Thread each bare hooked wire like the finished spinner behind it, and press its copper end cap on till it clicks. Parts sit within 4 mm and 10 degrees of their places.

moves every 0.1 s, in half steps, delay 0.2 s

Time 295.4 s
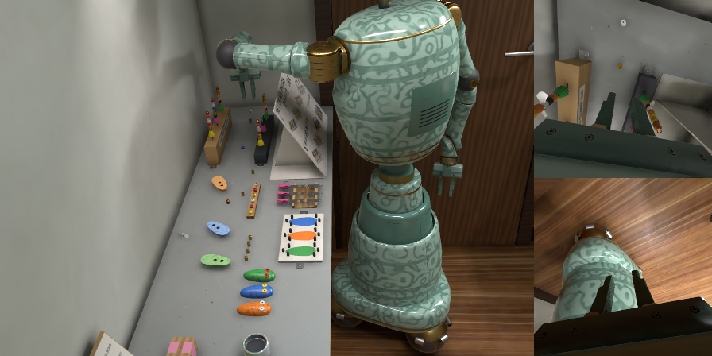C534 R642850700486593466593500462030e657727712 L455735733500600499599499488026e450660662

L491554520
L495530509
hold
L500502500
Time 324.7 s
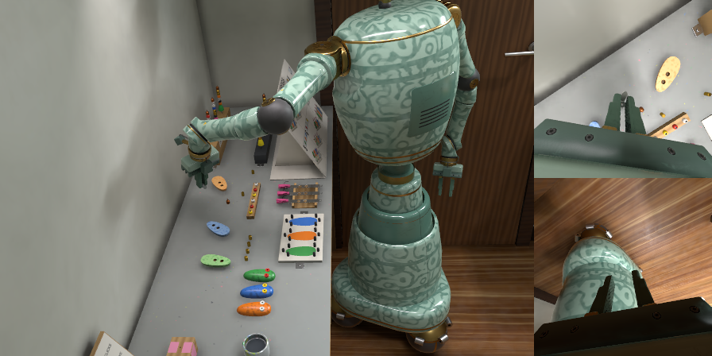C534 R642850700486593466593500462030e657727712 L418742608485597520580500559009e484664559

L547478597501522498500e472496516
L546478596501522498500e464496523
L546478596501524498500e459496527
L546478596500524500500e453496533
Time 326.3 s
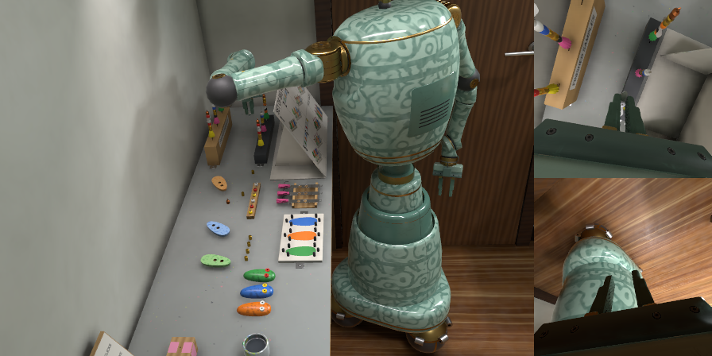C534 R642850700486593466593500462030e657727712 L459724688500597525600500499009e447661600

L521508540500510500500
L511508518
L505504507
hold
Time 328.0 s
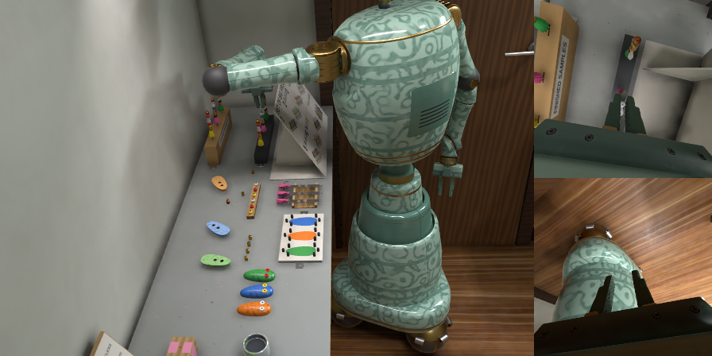C534 R642850700486593466593500462030e657727712 L467727701503597525599500489009e443661619

hold
hold
L500510500
L501520498500500500513
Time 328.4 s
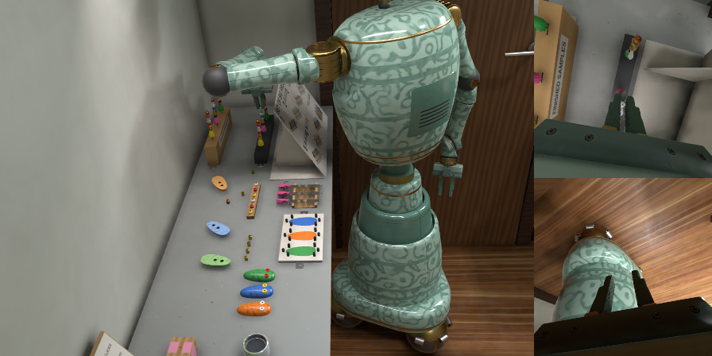C534 R642850700486593466593500462030e657727712 L467728701503597525599500489009e443662619

L501516498
L501506498
hold
hold
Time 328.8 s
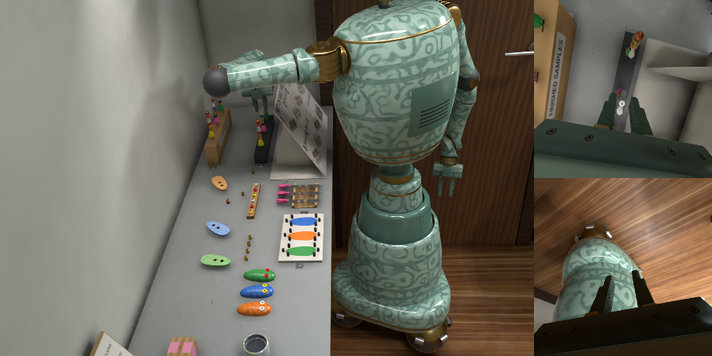C534 R642850700486593466593500462030e657727712 L467731701503597525599500489022e443663620

hold
L494478494
L486460485
L465468461497500501500
L445488435493500500500
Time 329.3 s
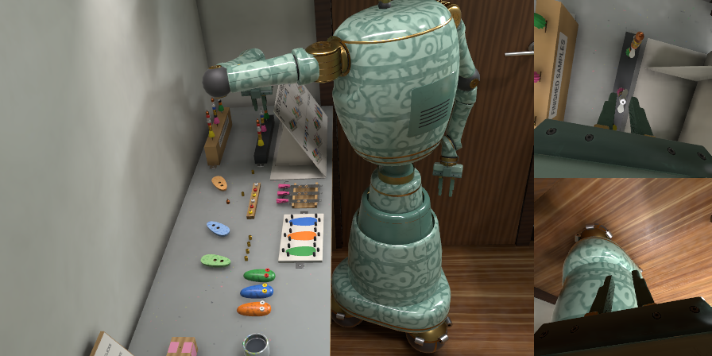C534 R642850700486593466593500462030e657727712 L466728700503597525599500489022e443662619

L434500419491500499500
L436504416493500500500
L445510412493500500500
L452514407493500500500
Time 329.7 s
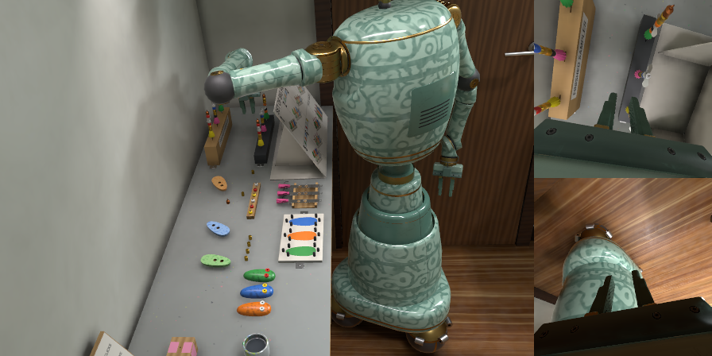C534 R642850700486593466593500462030e657727712 L455725686503598521599500489022e445661605

L460520405490500501500
L469526403490500501500
L476528403492500502500
L483530402493500500503e544500437
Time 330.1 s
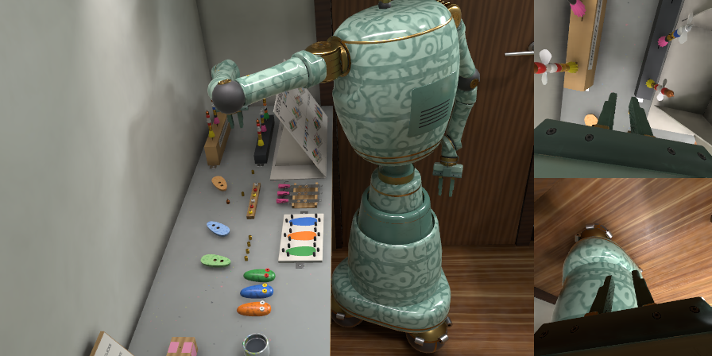C534 R642850700486593466593500462030e657727712 L445729667502599516599500489022e452661589

L486530401493500500500e548502442
L486532401492500502500e547500447
L486534401490500501500e546500453
L486532401491500499500
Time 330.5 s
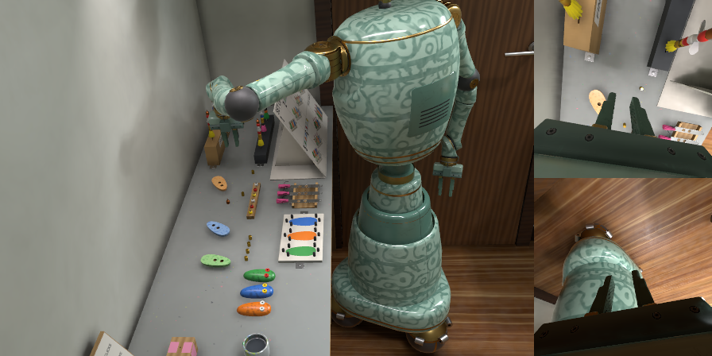C534 R642850700486593466593500462030e657727712 L441736646501599511599500489025e462661576

L486532401493500500500
L486530401492500502500
L488530402492500502500e539500472
L488530410493500500500e534508478
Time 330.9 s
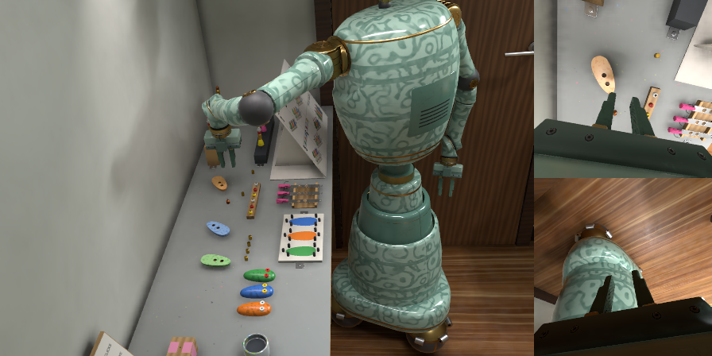C534 R642850700486593466593500462030e657727712 L437743626501600505599500488025e471661567

L491530432493500500500e522508485
L493526457
L498516480
hold
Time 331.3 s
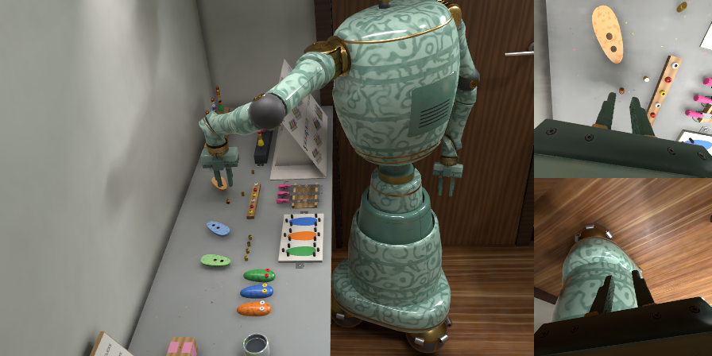C534 R642850700486593466593500462030e657727712 L435749609500600500599500488025e479661562

hold
L500500500
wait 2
L500518500
L500538500
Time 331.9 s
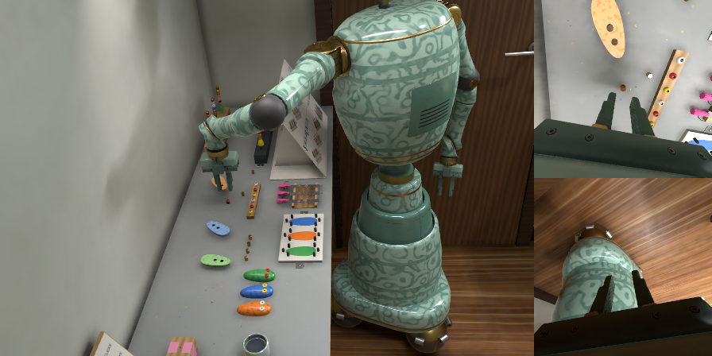C534 R642850700486593466593500462030e657727712 L435751608500600500599500488025e479662561

L499548502
L499548502e480516514
L502538501e487516511
L500526500
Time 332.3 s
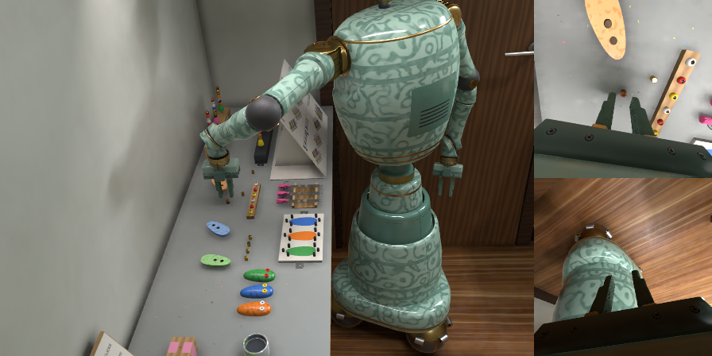C534 R642850700486593466593500462030e657727712 L435759608500600500599500488025e476663563

L500516500
L500508500
hold
hold
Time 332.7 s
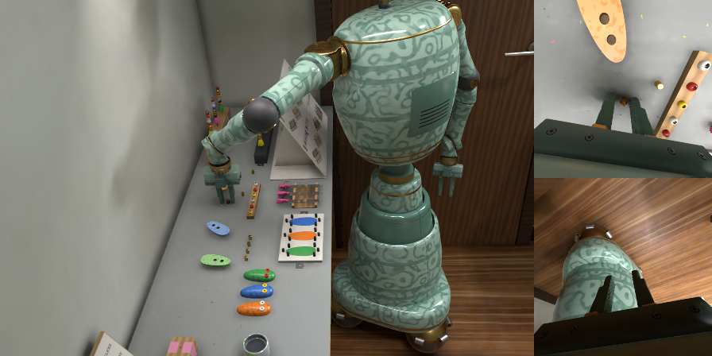C534 R642850700486593466593500462030e657727712 L434764608500600500599500488025e474665565

hold
L500500500500500500475
hold
hold
hold
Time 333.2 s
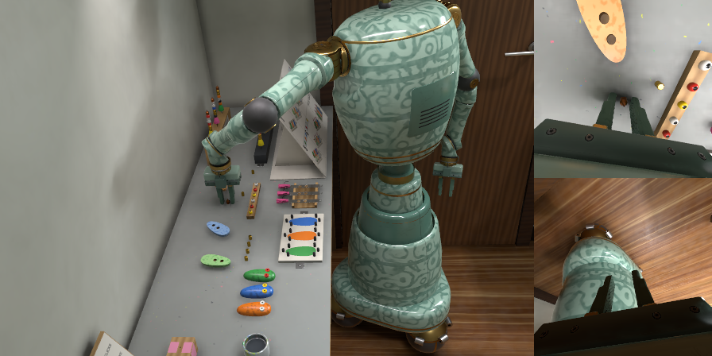C534 R642850700486593466593500462030e657727712 L434764608500600500599500488024e473665565

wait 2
L502470501
L502440504e524486482
L508418518e523484484
L514414540e512480491
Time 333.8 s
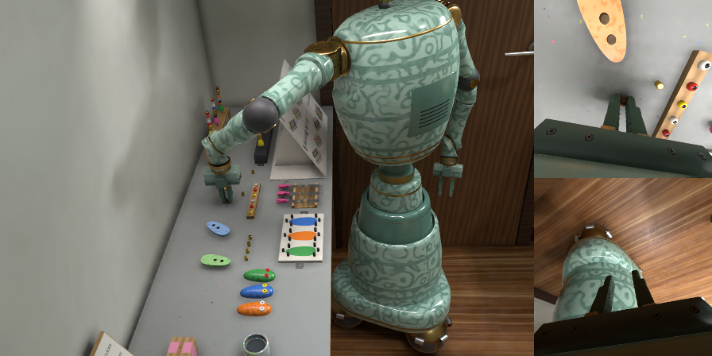C534 R642850700486593466593500462030e657727712 L434764608500600500599500488011e474664565

L522422566e489478507
L528434583e473484519
L530442592e464494525
L531442594
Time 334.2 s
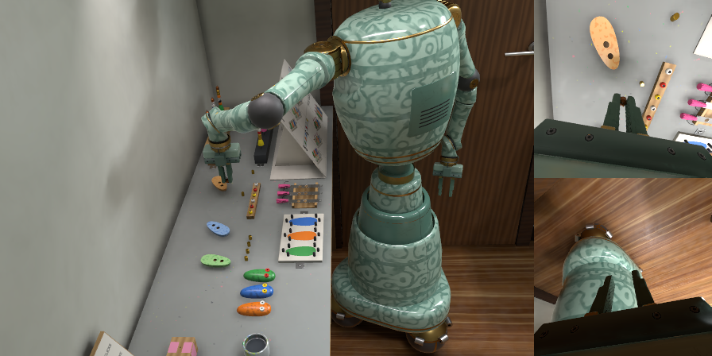C534 R642850700486593466593500462030e657727712 L437745616500600500599500488011e477660563

L532444595
L532446595
L531452597
L532458600
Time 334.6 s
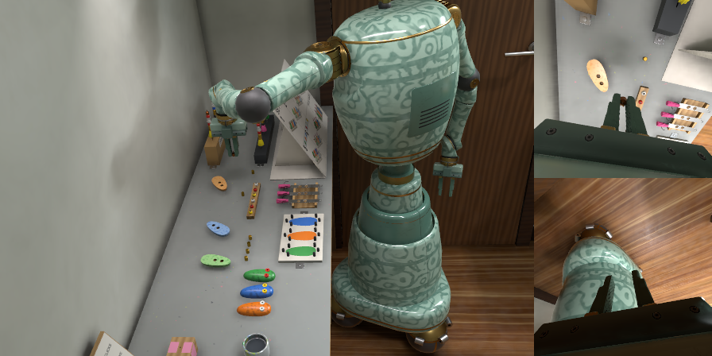C534 R642850700486593466593500462030e657727713 L444733635500600500599500488011e468659569

L536466602
L536472605
L536480605
L535488606e450508610
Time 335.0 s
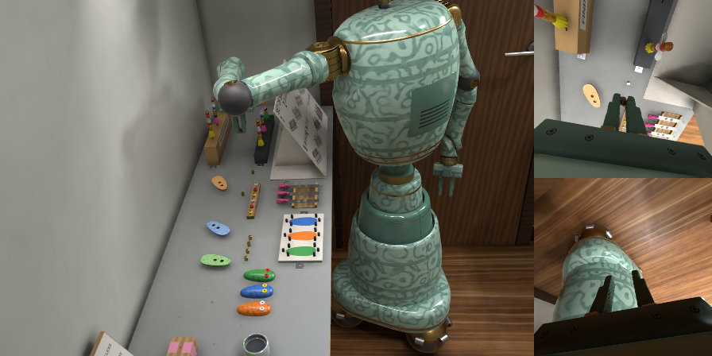C534 R642850700486593466593500462030e657727712 L451724656500600500599500488011e455659584

L535494606
L535496606
L536500605502500501500
L534502601
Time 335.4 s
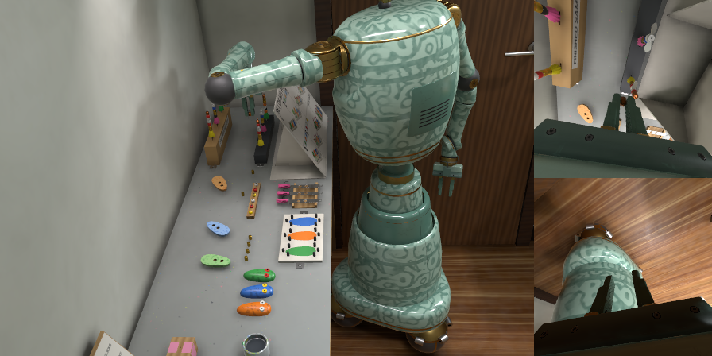C534 R642850700486593466593500462030e657727712 L459721678500600499599499488011e445661607

L526512575
L515518546
L507514520
L503508506
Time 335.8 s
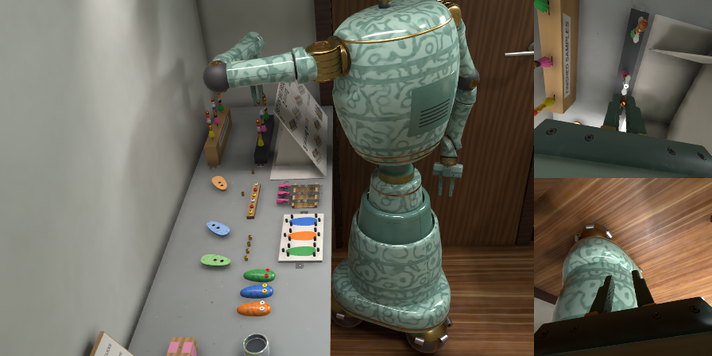C534 R642850700486593465593500462030e657727712 L466722698500600499599500488011e442663630

hold
hold
L498498499
hold
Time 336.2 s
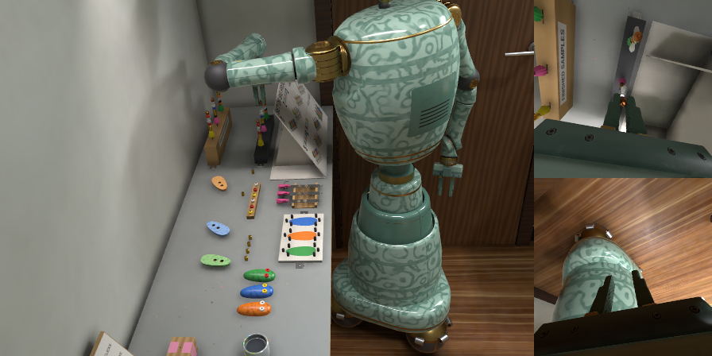C534 R642850700486593466593500462030e657727712 L467724701500600500599500488011e443664633

hold
L499502495
L499504490
L501506491
L500508496
L501510498
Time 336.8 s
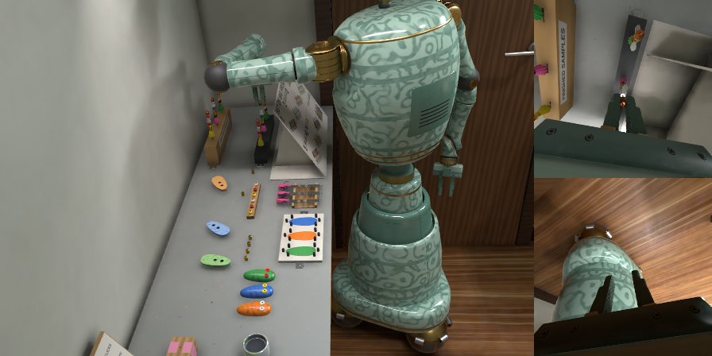C534 R642850700486593466593500462030e657727712 L467725700500600500599500488011e442664632

L500510500
L500510500
L500512500
hold
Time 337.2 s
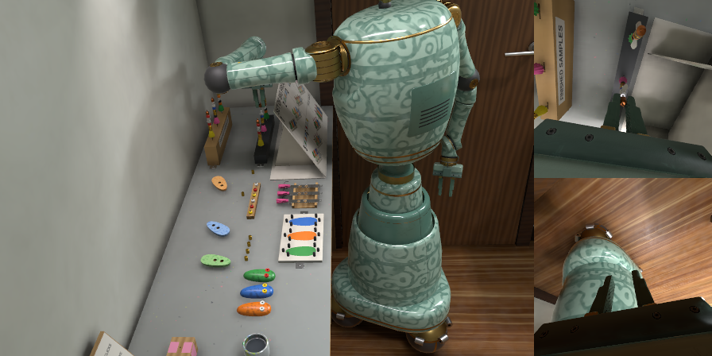C534 R642850700486593466593500462030e657727712 L467726699500600500599500488011e442665631

hold
hold
L501504498
L501510498
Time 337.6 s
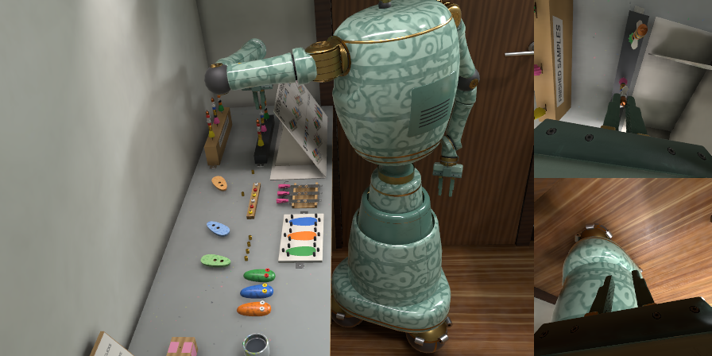C534 R642850700486593466593500462030e657727712 L467728699500600500599500488011e443666631

L501514498
L500516500
L498518499
hold
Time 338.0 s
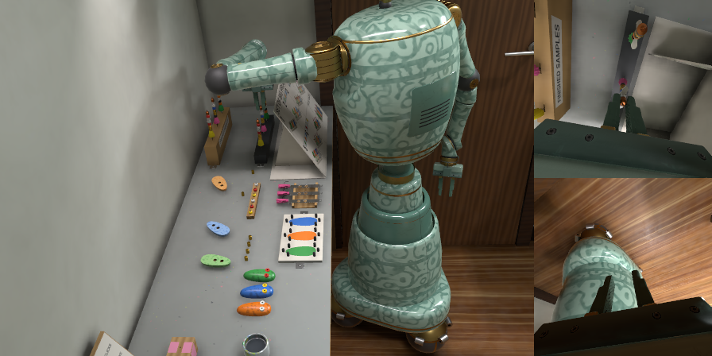C534 R642850700486593466593500462030e657727712 L467729699500600501599500488011e443666631

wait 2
L499502497
L499492497
L501490498
L501492498
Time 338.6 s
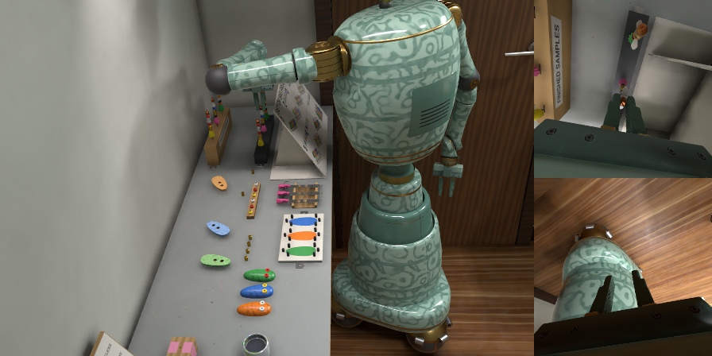C534 R642850700486593466593500462030e657727712 L467729699500600501599500488011e443667631

hold
L500498500
hold
hold
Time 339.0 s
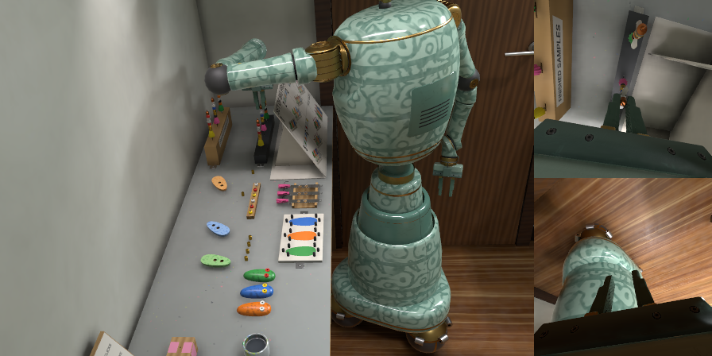C534 R642850700486593466593500462030e657727712 L467728699500600500599500488011e443666631

L500504500
L500506500500500500511
hold
L501502498
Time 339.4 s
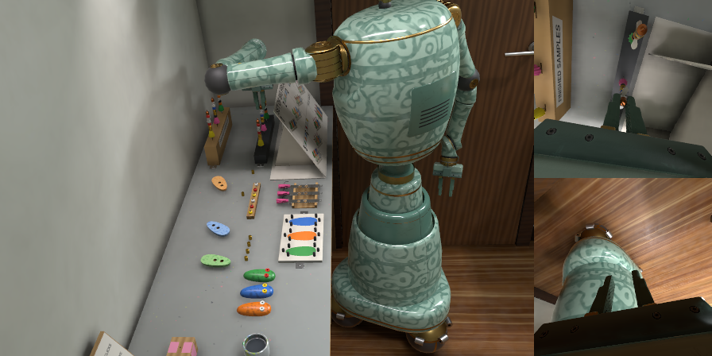C534 R642850700486593466593500462030e657727712 L467729699500600500599500488011e443666631

hold
hold
hold
L499476497
L500450493
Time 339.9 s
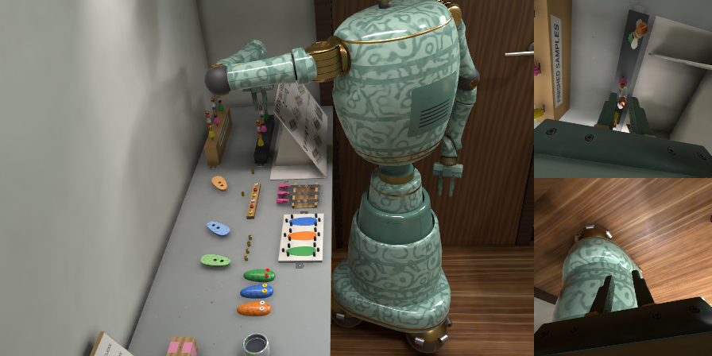C534 R642850700486593466593500462030e657727712 L467729699500600500599500488022e443666631

L498430476
L496426456
L494426443
L496430444
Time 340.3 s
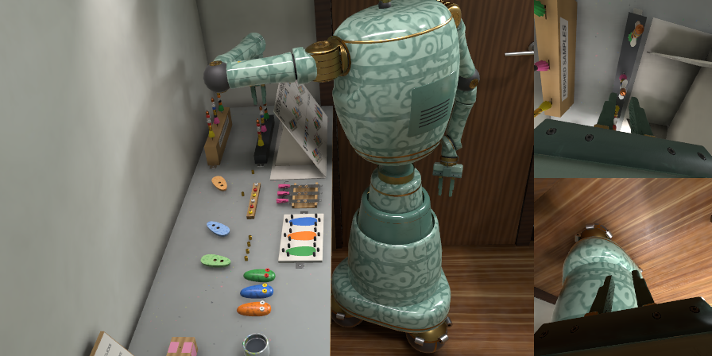C534 R642850700486593466593500462030e657727712 L467723698500600501599500488022e442663629

L496444456
L497462470
L498480483
hold
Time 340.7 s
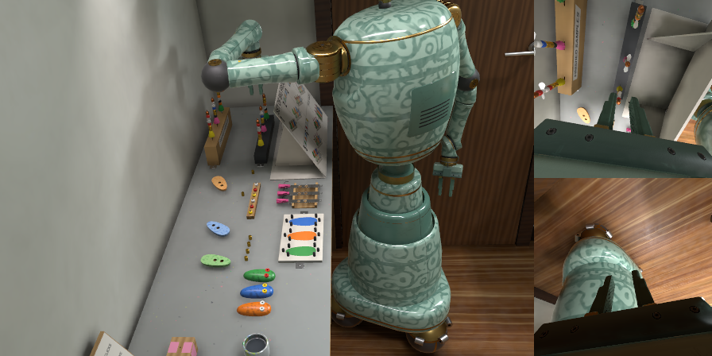C534 R642850700486593466593500462030e657727712 L466706686500600501599500488022e443657617

hold
hold
hold
hold
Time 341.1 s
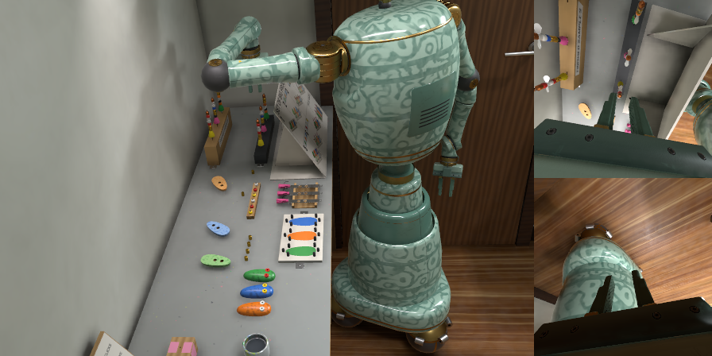C534 R642850700486593466593500462030e657727712 L465704684500600500599500488022e443656615

hold
hold
hold
hold
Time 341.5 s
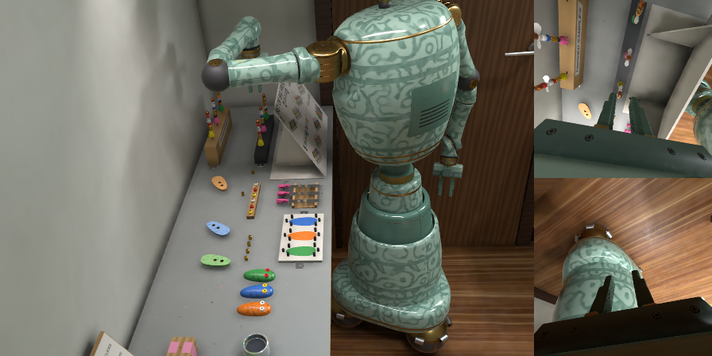C534 R642850700486593466593500462030e657727712 L465704684500600500599500488022e443656615

hold
hold
hold
hold
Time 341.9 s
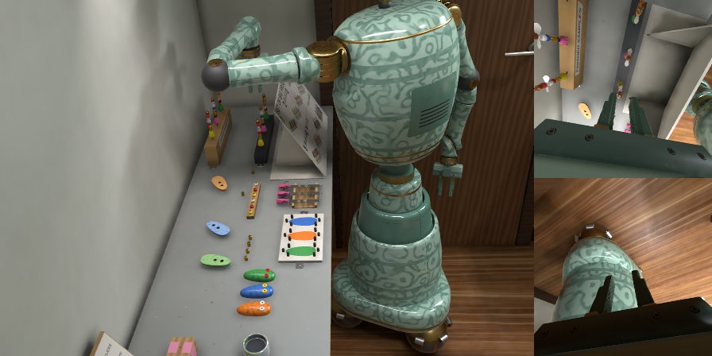C534 R642850700486593466593500462030e657727712 L465704684500600500599500488022e443656615

done
